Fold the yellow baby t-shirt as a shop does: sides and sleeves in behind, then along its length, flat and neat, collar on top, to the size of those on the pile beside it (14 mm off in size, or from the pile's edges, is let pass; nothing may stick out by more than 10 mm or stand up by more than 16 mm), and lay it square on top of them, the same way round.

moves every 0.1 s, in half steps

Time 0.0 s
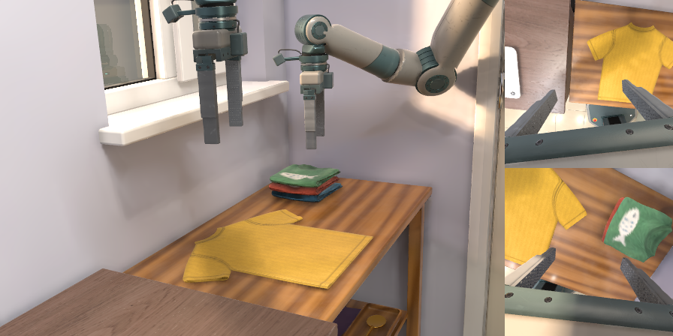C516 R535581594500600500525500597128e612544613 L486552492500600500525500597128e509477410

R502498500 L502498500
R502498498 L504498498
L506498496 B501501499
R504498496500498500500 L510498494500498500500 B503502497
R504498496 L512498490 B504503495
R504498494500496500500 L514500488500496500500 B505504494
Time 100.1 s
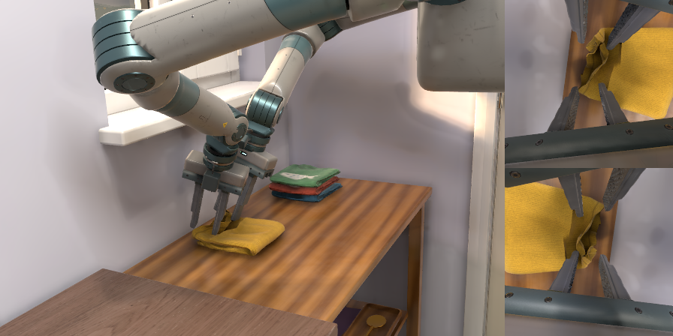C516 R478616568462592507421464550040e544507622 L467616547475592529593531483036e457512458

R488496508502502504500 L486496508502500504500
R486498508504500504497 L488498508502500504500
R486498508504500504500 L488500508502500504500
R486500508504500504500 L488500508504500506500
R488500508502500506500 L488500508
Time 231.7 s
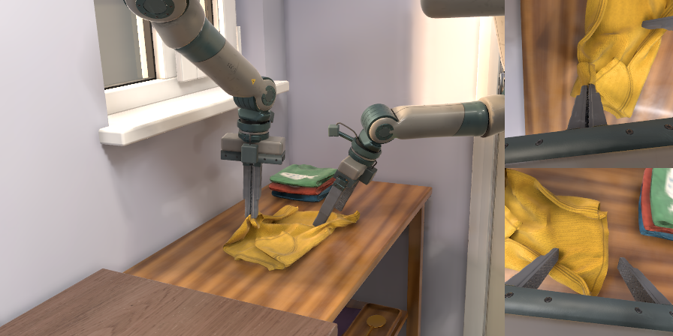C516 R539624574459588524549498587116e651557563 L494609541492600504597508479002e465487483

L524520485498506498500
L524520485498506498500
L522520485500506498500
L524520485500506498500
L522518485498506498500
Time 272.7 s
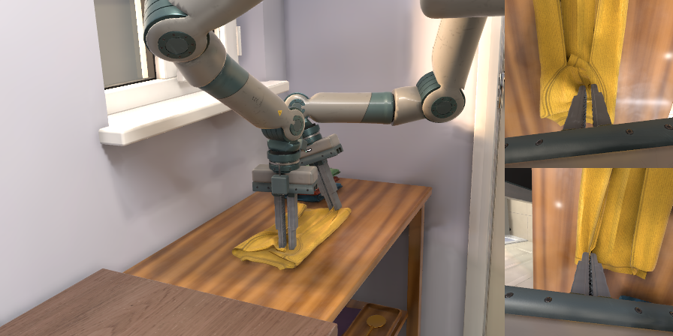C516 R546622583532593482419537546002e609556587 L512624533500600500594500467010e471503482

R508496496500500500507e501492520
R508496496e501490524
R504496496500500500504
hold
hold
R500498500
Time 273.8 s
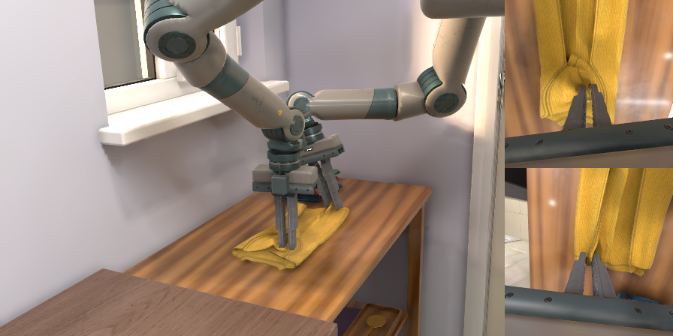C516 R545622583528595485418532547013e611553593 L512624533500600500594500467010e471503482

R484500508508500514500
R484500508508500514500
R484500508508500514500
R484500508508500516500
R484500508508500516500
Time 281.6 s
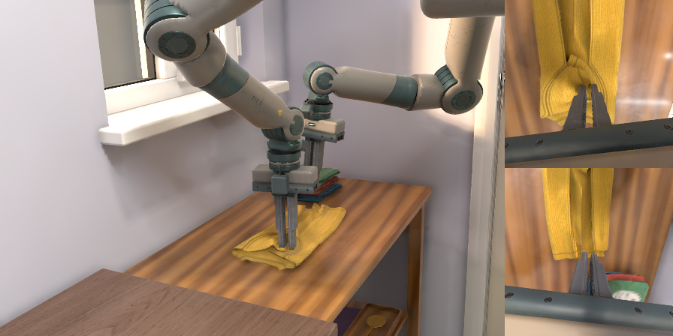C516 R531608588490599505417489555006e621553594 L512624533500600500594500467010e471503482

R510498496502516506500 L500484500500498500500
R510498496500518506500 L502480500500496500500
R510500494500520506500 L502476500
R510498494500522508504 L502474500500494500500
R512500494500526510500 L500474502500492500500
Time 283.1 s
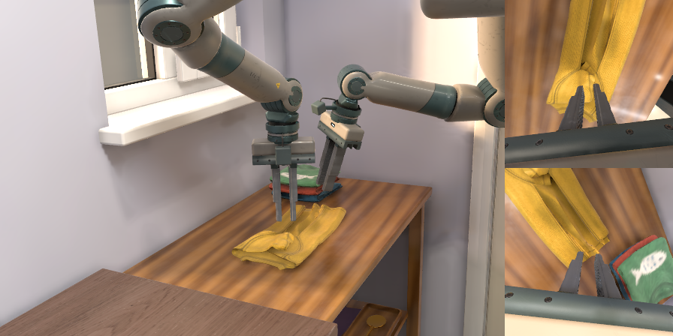C516 R539608585473596512468479592023e640558575 L513610540500600500600500497018e469498483

R514500494494536514500 L508480560500458500500
R512498496494536514500 L508482566500454500500
R512498496494536516500 L510482572502452500505
R510498496492536516500 L510486574500450502500
R508500496492536516503 L512488576500452502503
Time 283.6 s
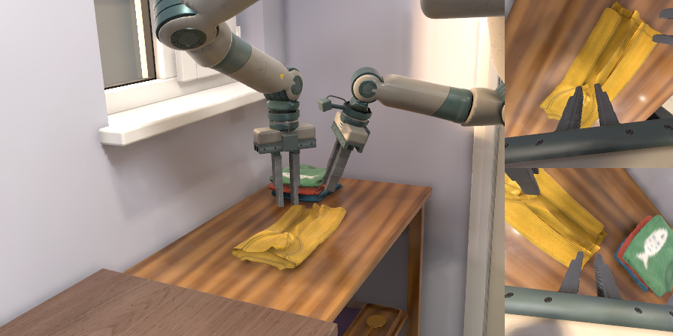C516 R541608585467593515492482598023e646559564 L514607553500600500596500526023e474500490

R508502496490538516500 L512490572500454502500
R508504496490536514500 L514492566502458500500
R506502498492526510500 L511494544502470500500
R504500498496514506500 L507496522
hold
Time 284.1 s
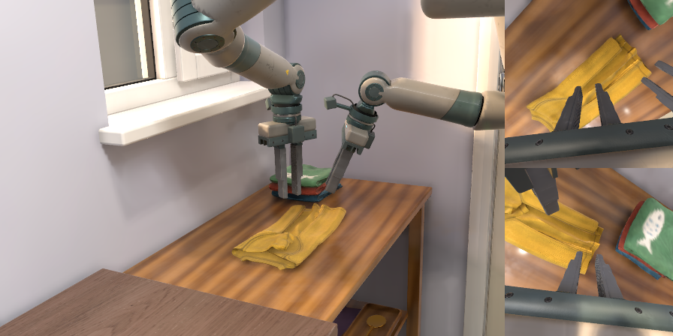C516 R542609585463591516515489598026e649559555 L516606565500600499586500551026e480502498

hold
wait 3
R500498496
R500498494
hold
R500498496
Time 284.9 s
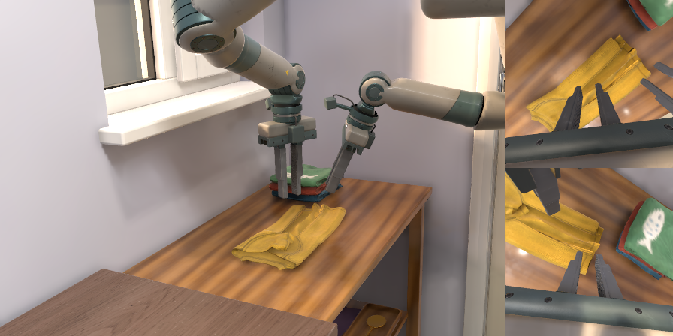C516 R542609584463591516515489598026e649559554 L516606566500600500586500551026e480502498

hold
hold
R502502498496514504500 L505500518500488500503
R506506498492526510503 L513502540500476500505
R508510496488536514500 L520504559500464500500
R508512496486536516500 L524506567500462500500
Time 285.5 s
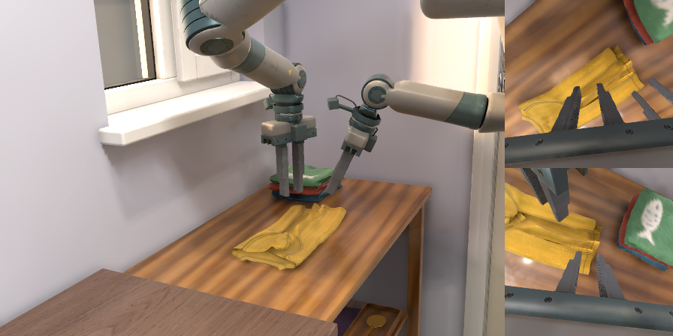C516 R543610584460590517529495596029e650559549 L518606572500600500578500562031e483504502

R506512498488534514500 L524510567500462500500
R506512498488530512500 L524514565502464500504
R504512498490526510500 L522516561502466502500
R502512498492520510500 L520518555502468502500
R502514496496514506500 L519518547502472502500
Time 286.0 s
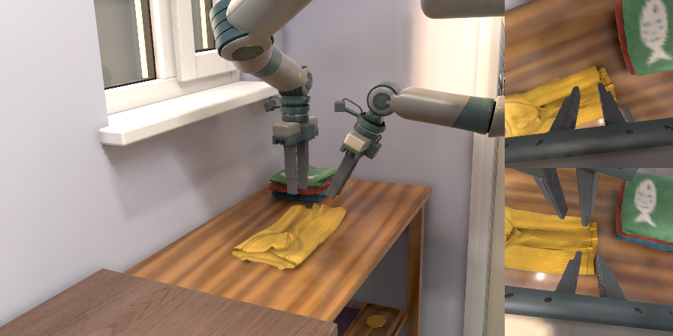C516 R543613584456588517547506588029e651559539 L523610585500600499560500580035e495508512

R502514498498508504500 L515518538502476500500
R500514496 L513518526502484500500
R500514498 L507518518502488500500
R500514498 L506518508
R500516498 L502520504500494500500
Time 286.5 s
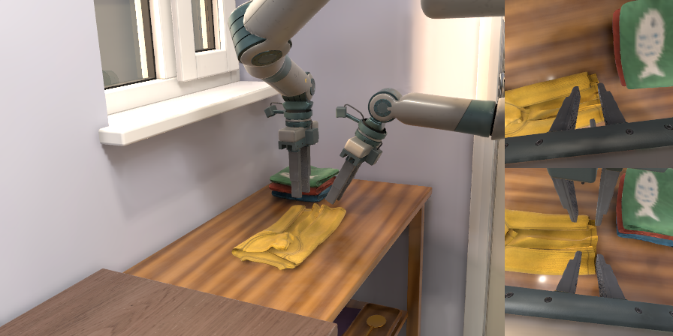C516 R543616584456588518549507587029e651558537 L525614590500600500552500586035e503511516

R500516498 L502520502
R502516498 L502522500500496502500
R502516498 L502524500
R502516498 L502524498
R500516496 L502522500502498500500
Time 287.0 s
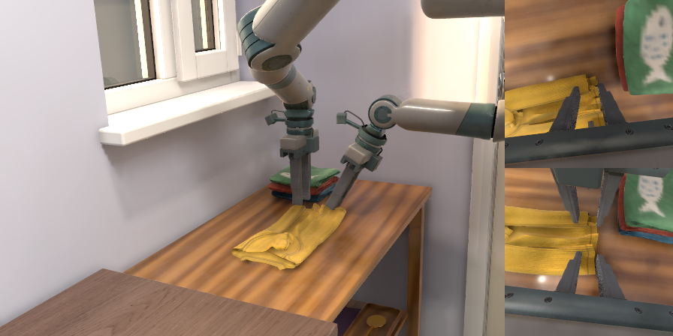C516 R544620584456588518549507587029e651558537 L525619591500600499550501587035e508513517

R500514496 L502522498
R500514498 L502520498
R500512498 L502518498
R500510498 L500516498
R500508498 L500514498
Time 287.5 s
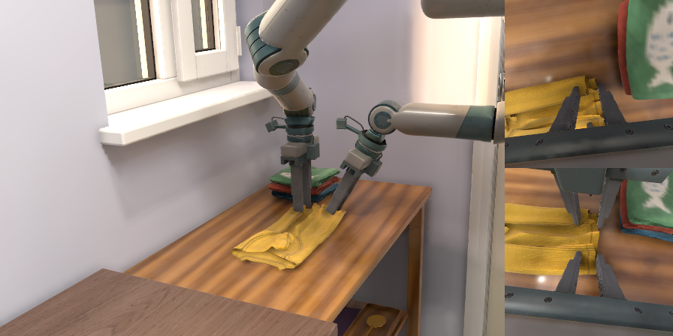C516 R543623584456588518549507587029e651558537 L525623591500600500549500587035e511516517

R500506498
L500504498
hold
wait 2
R502502496
R504502496
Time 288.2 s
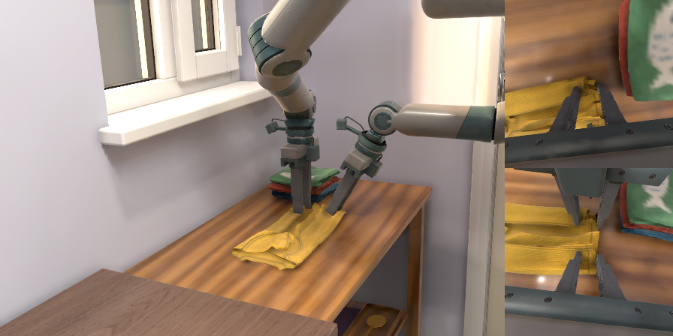C516 R543623584456588518549507587029e651558537 L525624591500600500549500587035e512516518

R506502494
R510502494
R512502492
R512502492
R512502492
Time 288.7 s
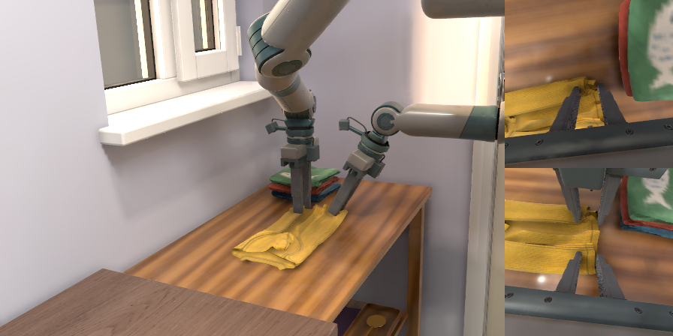C516 R545624583456588518549507587029e652558536 L525624591500600500549500587035e512516518

R510500492
R510500494
R508498494
hold
hold
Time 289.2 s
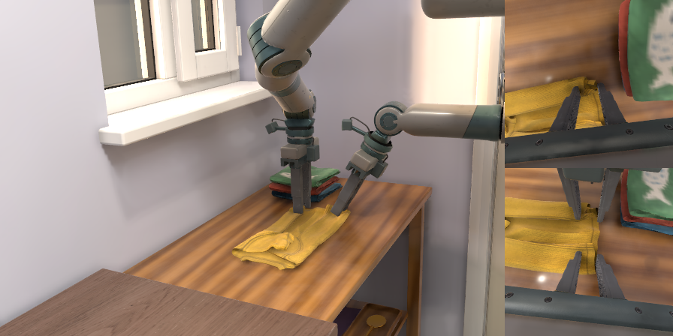C516 R546624582456588518549507587029e654557536 L525624591500600500549500587035e512516518

hold
hold
R500500496500500500497 L498500496500498500497
R498500494 L498500492
R498500492500500500496 L496500490500500500495
R498500492 L496500490
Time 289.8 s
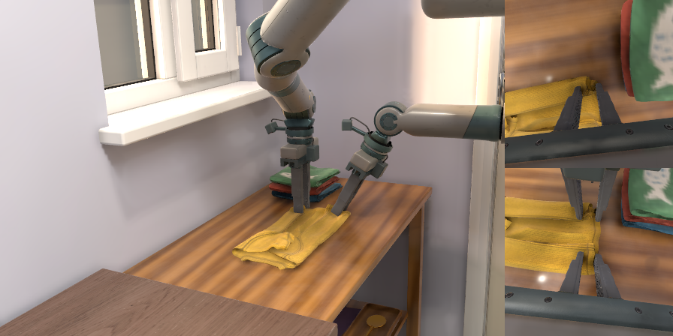C516 R546624582456588518549507587022e653557535 L525624591500600500549500587027e511516517

R498500494500500500497 L496500490500500500496
R498500494 L496500490
R498500494500500500496 L496500490500500500495
R498500494 L496500492
R498500494500500500497 L496500492500500500496
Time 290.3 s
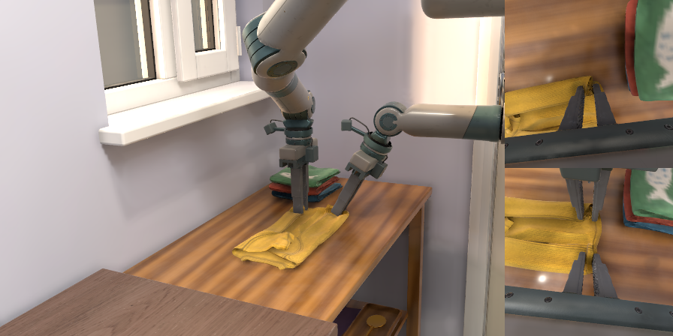C516 R546624581456588518549507587015e653557535 L524625589500600500549500587018e510516516

R498500494 L496500492
R498500494500500500497 L496500492500500500495
R498500492 L496500492
R498500492 L498500492
R498500494 L498500492
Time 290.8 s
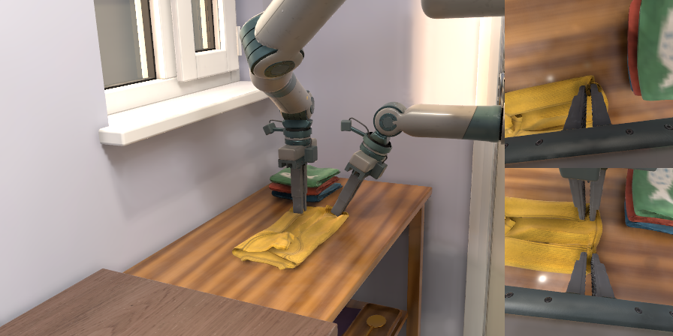C516 R545623580456588518549507587010e653557534 L524624588500600500549500587009e508516515

hold
hold
R500500496500500500497 L498500496500500500497
R500500496500500500505
R500500496500500500490
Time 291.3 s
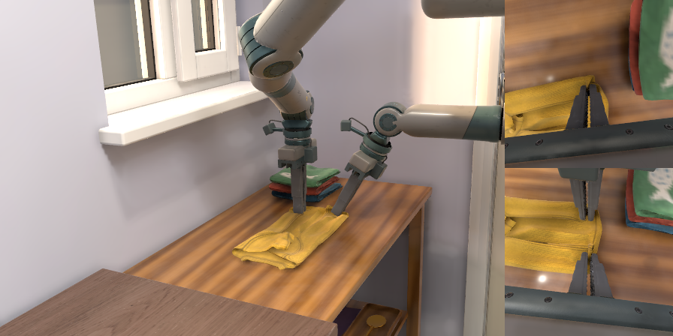C516 R545623580456588518549507587006e653557534 L523624588500600500549500587005e508516515

hold
hold
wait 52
Re503500520
Re511500538
Re515498552
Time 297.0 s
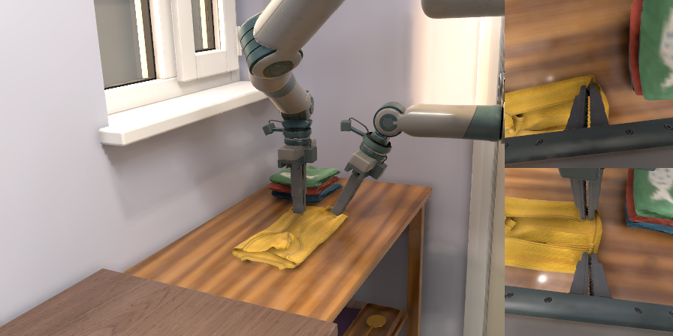C516 R545623580456588518549507587004e654557536 L523624588500600500549500587005e508516515

R500490498 L500492496
R500476498e507498528 L500478496502500500500
R498464494502500498500e500500512 L498466494e470492485
R496456492e496502504 L496460492504500498500e465488481
R494454488504500498500 L496458488504500496500
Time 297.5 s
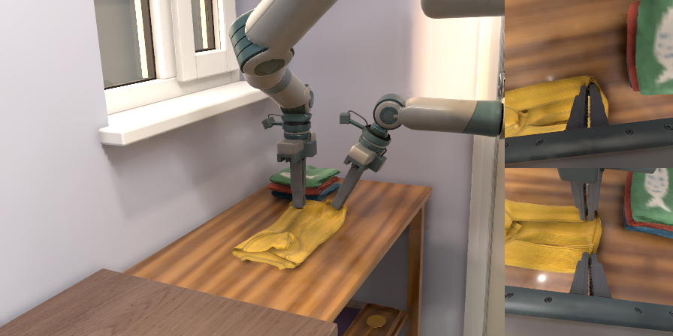C516 R545618579456588519549506587004e655557541 L523620587500600501549499587005e504515513

R492454484504500498500 L492458486506500496500
R491454480504500498500 L493458482506500496500
R489454478506500496500 L491458478508500496500
R487456474506500496500 L489458474508500494500
R485456470508500496500 L487458474510500494500
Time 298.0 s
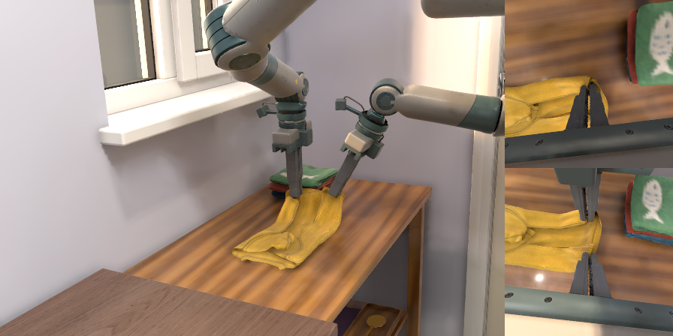C516 R543609575458588522549502587004e652558537 L521611584503600506549493587005e493511507

R483458466508500496500 L485460470510500492500
R483458464508500496500 L485462468510500492500
R483458464508500496500 L483462466510500492500
R481458463508500494500 L483464466510500494500
R481458463508500494500 L483462466510500494500
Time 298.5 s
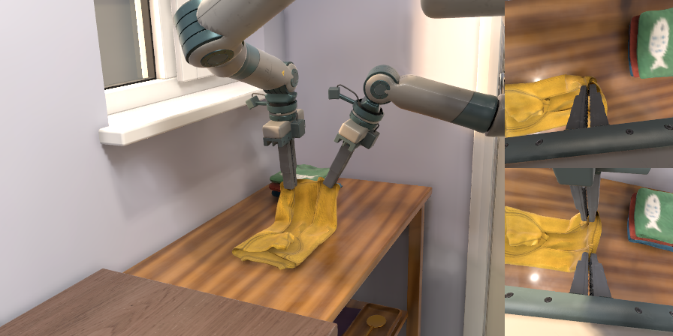C516 R539600568461588526549496587004e647559530 L517604577507599514548484586005e482508496

R479458461508500494500 L483462466510500494500
R479460459508500494500 L483462464510500492500
R479460457510500496500 L483462462512500492500
R477460455510500496500 L481464459512500492500
R477462453510500494500 L479464457514500492500
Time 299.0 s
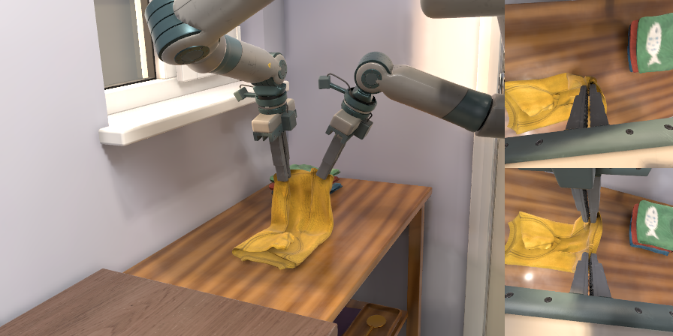C516 R535593561463588531549489587003e639559522 L514597571512597521547476585005e473505483

R473464451510500494500e453502473 L477468455514500492500
R473468447510500494500e452506493 L475470453514500490500
R472474445512500494500e454510513 L473476449514500490500
R470480443510500494500e451512521 L473482449516500490500
R470488443510500492500e447510525 L473490447516500490500
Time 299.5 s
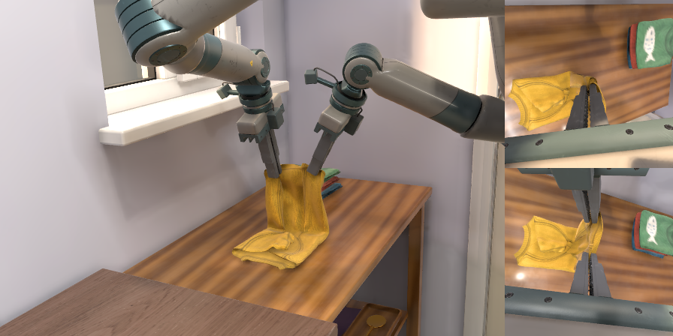C516 R528587549467586539548480585003e630560520 L508591560518593532545463581005e466503465

R470496443510500492500e445510524 L473496447516500490500
R472504443510500492500e445508524 L473502447516500490500
R472512443510500494500e445508524 L475510447514500490500
R474520445510500494500e447508527 L477516451514500492500
R475524449510500494500e447506527 L477522455514500492500
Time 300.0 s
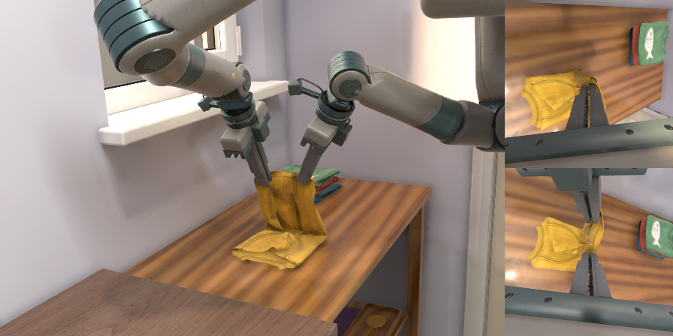C516 R522589537472584546547470583003e619562524 L502593549524588542543452577005e463504446

R477528453508500494500e447504529 L479526457514500492500
R477530457506500496500e447504527 L481528459512500492500
R479532459506500496500e447502527 L481528463512500494500
R481532461506498496500e447500525 L483528466510500494500
R487524472e457498519 L487522474508500496500
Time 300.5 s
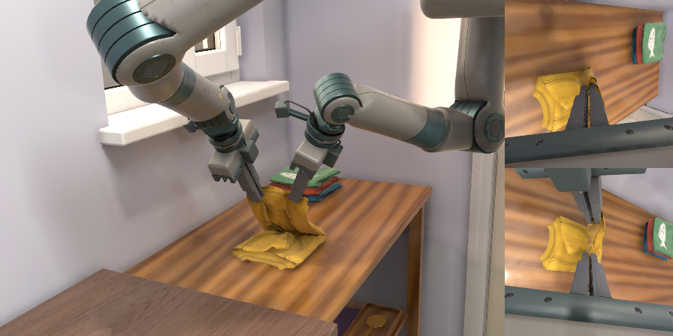C516 R517595528474582551546464581003e609562530 L497599541528582549540443572005e464506434

R492514484502500498500 L492512484
hold
hold
hold
hold
hold
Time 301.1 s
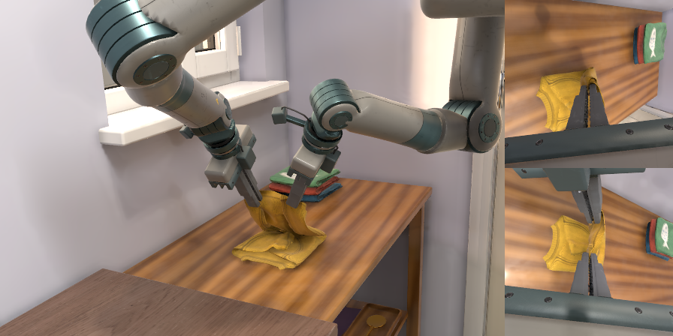C516 R516597527475582552546463581003e606562531 L497600540528581551540442571005e465506431

hold
R504500502 L504498502
R504500504
hold
L504498502
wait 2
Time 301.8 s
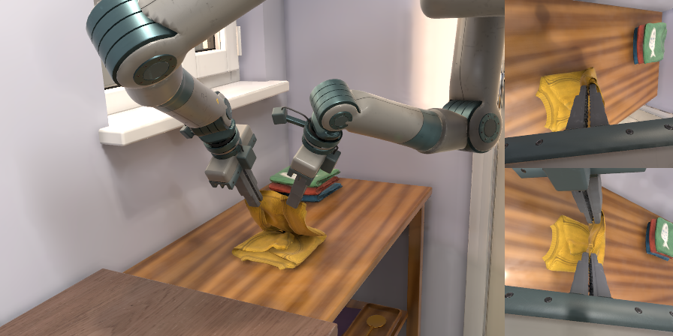C516 R516597527475582552546463581003e606562531 L497600540528582551540442571005e465506432

hold
Re487502520
Re475502541
Re462502561
Re456498567
R502500500e450496565 L502500500
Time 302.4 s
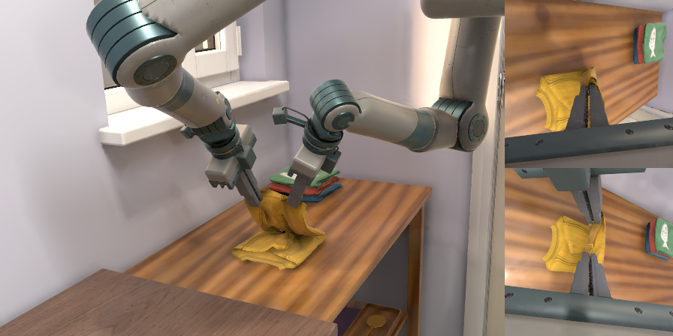C516 R516597527475582552546463581003e601562539 L497600540528582551540442571005e465506432

R498508490502500498500e449492547 L498506490502500498500
R491518478504500496500e454492515 L493516480506500496500
R487528470e462492487 L487524472508500496500
R483532466504500496500 L485528470510500496500
R485532468504500496500 L485528470510500496500
